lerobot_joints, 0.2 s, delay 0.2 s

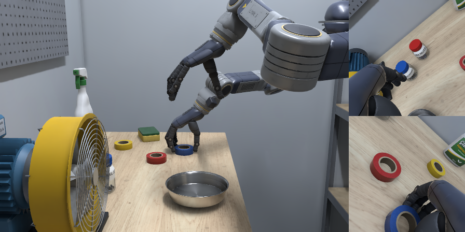R joints 53 61 -91 94 35 -65 47, 553 -206 18, 0 0 -100, 100 0 0, 55, tips 14 11 124, 22 80 125, 4 81 125, -13 73 121, -28 75 109. L joints 21 91 -71 98 57 -97 69, 512 38 238, 0 0 -100, -100 0 0, 96, tips 15 12 123, 21 -106 124, 4 -106 125, -13 -107 122, -28 -104 102. Torso joints 633. Camera 511 935 396, 6 -97 -23, -100 -6 -1
{"right_j1.pos": 52.5, "right_j2.pos": 61.3, "right_j3.pos": -90.7, "right_j4.pos": 94.3, "right_j5.pos": 34.8, "right_j6.pos": -64.8, "right_j7.pos": 47.4, "right_grip.pos": 57, "right_thumb_x.pos": 14.2, "right_thumb_y.pos": 10.6, "right_thumb_z.pos": 124.4, "right_index_x.pos": 21.6, "right_index_y.pos": 79.9, "right_index_z.pos": 125.2, "right_middle_x.pos": 4.1, "right_middle_y.pos": 80.7, "right_middle_z.pos": 125.3, "right_ring_x.pos": -12.6, "right_ring_y.pos": 73.5, "right_ring_z.pos": 121.5, "right_little_x.pos": -27.8, "right_little_y.pos": 75.2, "right_little_z.pos": 109.3, "left_j1.pos": 21.2, "left_j2.pos": 91.1, "left_j3.pos": -71.3, "left_j4.pos": 97.9, "left_j5.pos": 57.5, "left_j6.pos": -97.4, "left_j7.pos": 69.0, "left_grip.pos": 100, "left_thumb_x.pos": 15.1, "left_thumb_y.pos": 12.0, "left_thumb_z.pos": 123.1, "left_index_x.pos": 21.1, "left_index_y.pos": -105.7, "left_index_z.pos": 124.2, "left_middle_x.pos": 4.0, "left_middle_y.pos": -106.2, "left_middle_z.pos": 125.3, "left_ring_x.pos": -12.5, "left_ring_y.pos": -106.9, "left_ring_z.pos": 121.5, "left_little_x.pos": -28.1, "left_little_y.pos": -104.4, "left_little_z.pos": 102.2, "t1.pos": 633.0}

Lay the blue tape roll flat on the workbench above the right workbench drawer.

{"right_j1.pos": 52.4, "right_j2.pos": 61.6, "right_j3.pos": -90.3, "right_j4.pos": 94.6, "right_j5.pos": 35.2, "right_j6.pos": -65.3, "right_j7.pos": 47.4, "right_grip.pos": 67, "right_thumb_x.pos": 14.6, "right_thumb_y.pos": 4.1, "right_thumb_z.pos": 124.4, "right_index_x.pos": 21.3, "right_index_y.pos": 87.3, "right_index_z.pos": 125.3, "right_middle_x.pos": 4.1, "right_middle_y.pos": 87.4, "right_middle_z.pos": 125.4, "right_ring_x.pos": -12.6, "right_ring_y.pos": 82.8, "right_ring_z.pos": 121.5, "right_little_x.pos": -27.8, "right_little_y.pos": 84.1, "right_little_z.pos": 109.3, "left_j1.pos": 21.2, "left_j2.pos": 91.1, "left_j3.pos": -71.2, "left_j4.pos": 97.9, "left_j5.pos": 57.5, "left_j6.pos": -97.5, "left_j7.pos": 69.0, "left_grip.pos": 100, "left_thumb_x.pos": 15.1, "left_thumb_y.pos": 12.0, "left_thumb_z.pos": 123.1, "left_index_x.pos": 21.1, "left_index_y.pos": -105.7, "left_index_z.pos": 124.2, "left_middle_x.pos": 4.0, "left_middle_y.pos": -106.2, "left_middle_z.pos": 125.3, "left_ring_x.pos": -12.5, "left_ring_y.pos": -106.9, "left_ring_z.pos": 121.5, "left_little_x.pos": -28.1, "left_little_y.pos": -104.4, "left_little_z.pos": 102.2, "t1.pos": 633.0}
